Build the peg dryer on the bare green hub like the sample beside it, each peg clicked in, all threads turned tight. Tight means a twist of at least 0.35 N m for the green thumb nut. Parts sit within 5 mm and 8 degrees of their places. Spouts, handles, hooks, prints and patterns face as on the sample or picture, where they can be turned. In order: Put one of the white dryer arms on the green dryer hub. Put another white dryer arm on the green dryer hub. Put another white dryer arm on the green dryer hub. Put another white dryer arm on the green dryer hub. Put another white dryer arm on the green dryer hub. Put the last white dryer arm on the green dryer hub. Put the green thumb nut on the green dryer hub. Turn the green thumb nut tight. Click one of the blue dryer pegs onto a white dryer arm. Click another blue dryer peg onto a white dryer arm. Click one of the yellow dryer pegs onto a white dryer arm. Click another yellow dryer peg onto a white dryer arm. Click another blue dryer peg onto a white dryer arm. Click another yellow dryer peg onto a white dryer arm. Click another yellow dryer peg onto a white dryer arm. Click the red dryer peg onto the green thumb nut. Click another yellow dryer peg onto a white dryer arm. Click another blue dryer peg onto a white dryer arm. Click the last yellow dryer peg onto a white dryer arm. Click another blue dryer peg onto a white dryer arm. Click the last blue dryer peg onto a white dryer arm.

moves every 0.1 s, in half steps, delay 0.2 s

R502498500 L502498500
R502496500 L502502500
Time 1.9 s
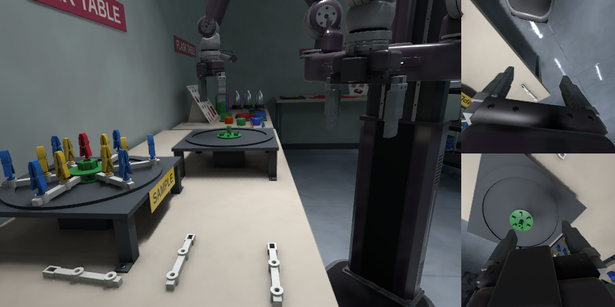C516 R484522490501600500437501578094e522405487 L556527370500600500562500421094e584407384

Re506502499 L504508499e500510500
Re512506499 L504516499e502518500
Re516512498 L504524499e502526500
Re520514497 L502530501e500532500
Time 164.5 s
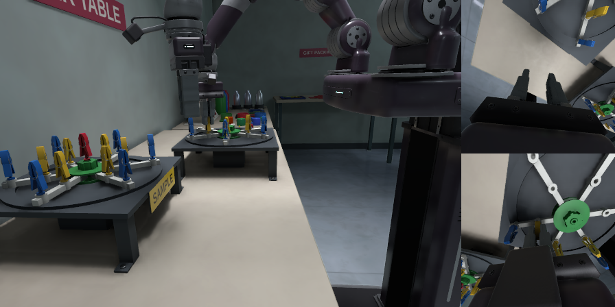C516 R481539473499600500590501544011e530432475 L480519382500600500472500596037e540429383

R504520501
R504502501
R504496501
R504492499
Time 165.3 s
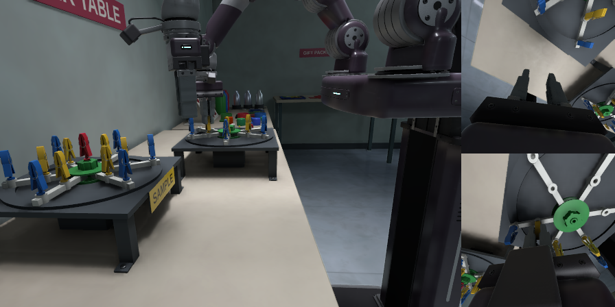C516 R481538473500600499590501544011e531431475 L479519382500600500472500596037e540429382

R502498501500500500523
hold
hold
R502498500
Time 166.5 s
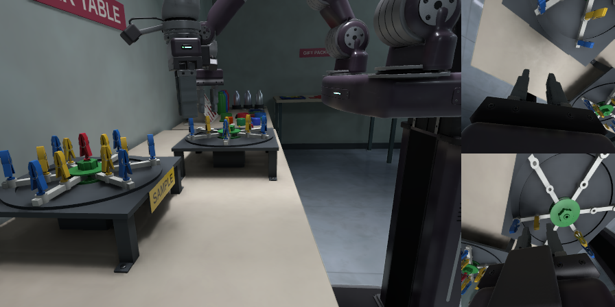C516 R482527476499600499587501550034e536424476 L479519382500600500472500596037e540429382

R527522590500474500500
R532526603502470500500
R535528607502470500500
R536528609502470500500
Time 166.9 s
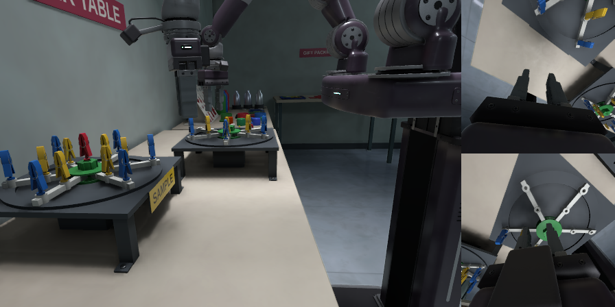C516 R487531494499600499576501565034e537424486 L479519382501600500472500596037e540429382

R536528609502470500500
R534528611502468500500
R534528609502468500500
R536528609502468500500
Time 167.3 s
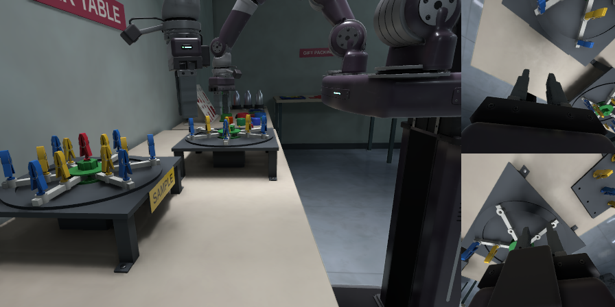C516 R494537517500600498560502580034e538428499 L479519382500600500472500596037e540429382

R536530609504470499500
R534528609504470499500
R534528611502470500500
R534528609502470500500
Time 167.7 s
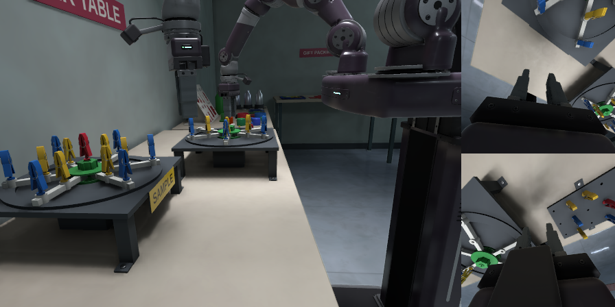C516 R501543539500600498540501592034e540434513 L479519382500600500472500596037e540429382

R533528605502470501500
R529524590502472501500
R523524573504478499500
R515538548504482499500
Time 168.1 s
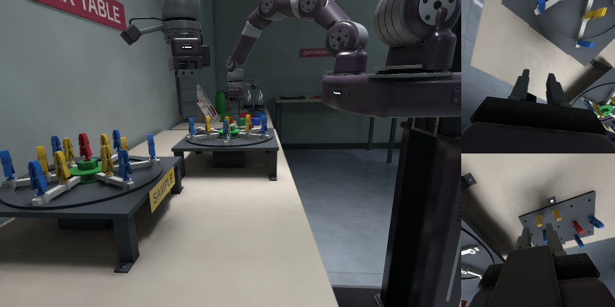C516 R508549561500600498520502598034e543443526 L479519382500600500472500596037e540429382

R509554529502486500500
R505560511502492500500
R501554504502496501500
R500534498
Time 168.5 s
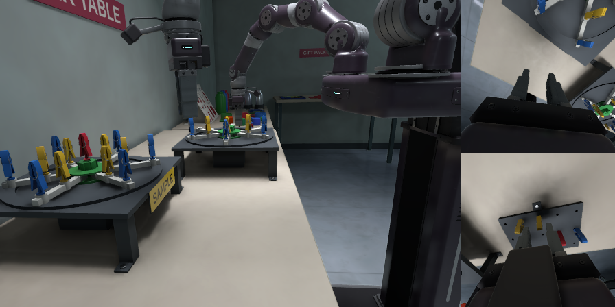C516 R510560568501600498509501600034e543453531 L479519382500600500472500596037e540429382

R501514498
hold
hold
hold
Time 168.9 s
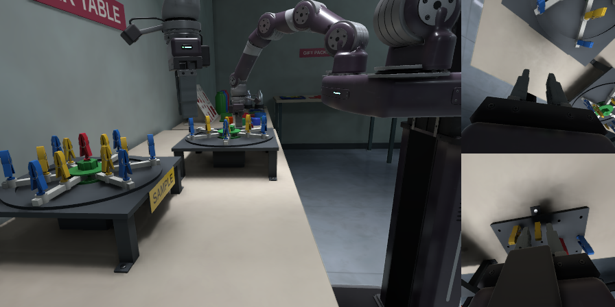C516 R510565568500600499509501600034e542456532 L479519382500600500472500596037e540429382

hold
hold
hold
R501496496
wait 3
R500498500500500500466
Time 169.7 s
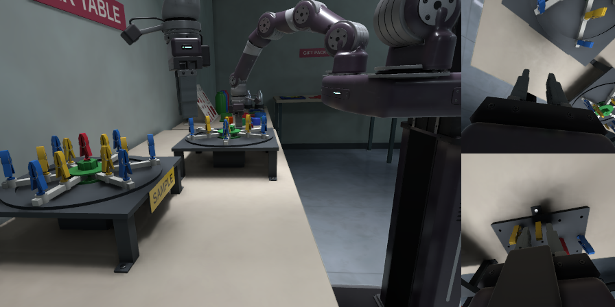C516 R510564568500600499509501600034e542456532 L479519382500600500472500596037e540429382

hold
hold
hold
R503494497
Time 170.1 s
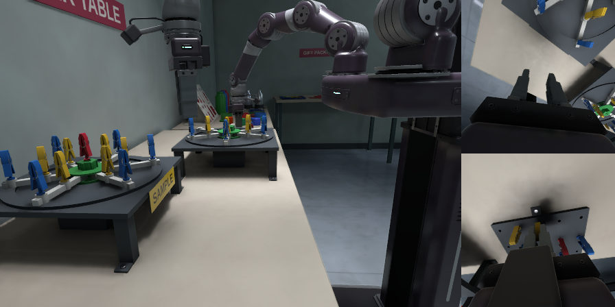C516 R510564568500600499509501600011e542456532 L479519382500600500472500596037e540429382

R503486497
R501468496500494500500
R500448490500488500500
R495432481500482500500
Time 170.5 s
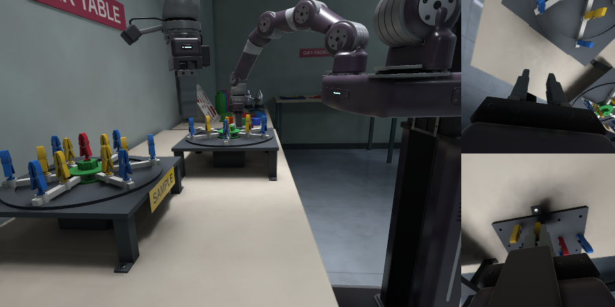C516 R510562568500600499507501600011e542454531 L479519382500600500472500596037e540429382

R493424471500476500500
R488426458500472498500
R480438439500468498500
R474454422500466498500
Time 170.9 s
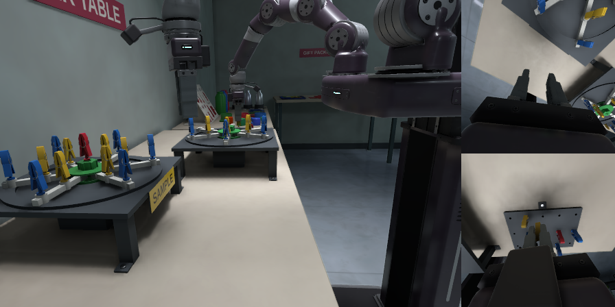C516 R508547562500600500491500600011e544442525 L479519382501600500472500596037e540429382

R468468409498466500500
R466476399498466500500
R465480395498464500500
R466480397498464500500
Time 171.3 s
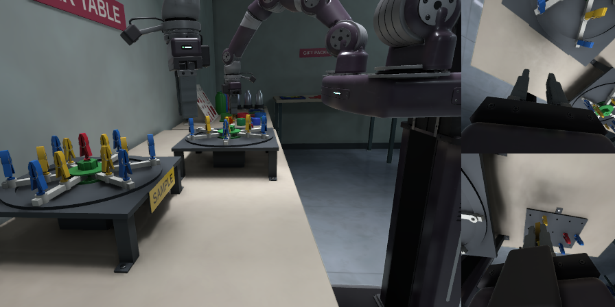C516 R501540545501600500467500594011e541433514 L479519382501600500472500596037e540429383

R465480395498464500500
R466480397500466500500
R465480395500464500500
R463480396498464500500
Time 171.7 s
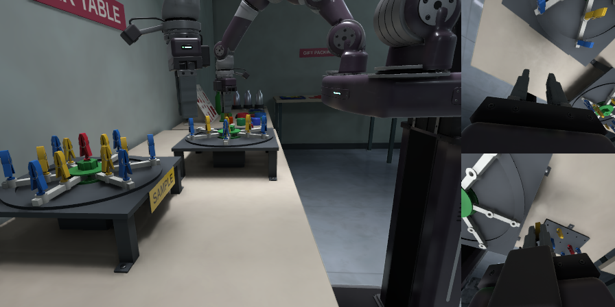C516 R494536523501600500444500583011e539429502 L479519382500600500472500596037e540429382

R464480398498464500500
R465482401498466500500
R469488411498470500500
R478496431498476500500
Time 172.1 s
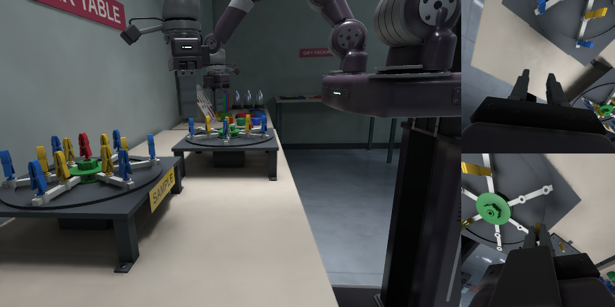C516 R486532502501600501425500566011e536427490 L479519382500600500472500596037e540429382

R486504456498484500500
R493508477
R498508492
R502502500500500500500
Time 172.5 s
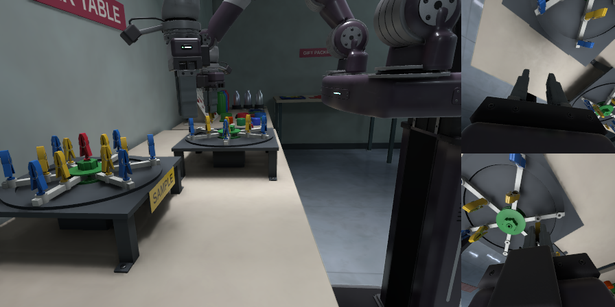C516 R482532492501600500417501556011e534428485 L479519382500600500472500596037e540429382

hold
R502498500
hold
hold
hold
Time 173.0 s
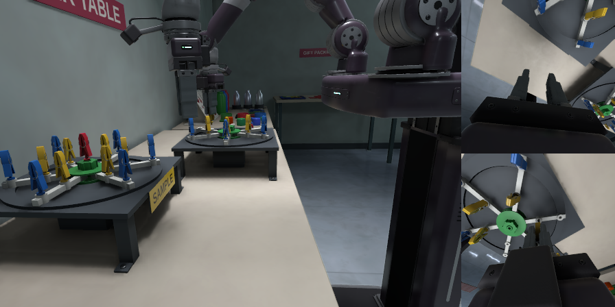C516 R482533492501600500417501556011e533428485 L479519382500600500472500596037e540429382

hold
R502498501
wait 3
R502508501500504500500
R503514503500506500500
R503512503
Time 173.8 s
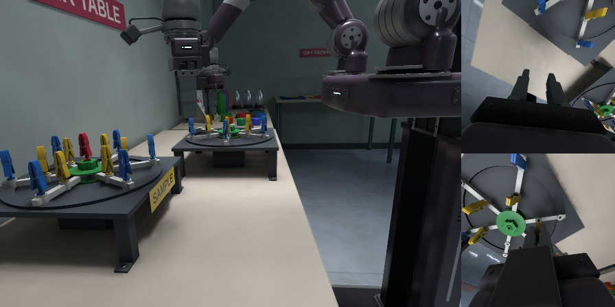C516 R482533492501600500417501556011e533429485 L479519382500600500472500596037e540429382

R502506501
R502502501
hold
R502500500
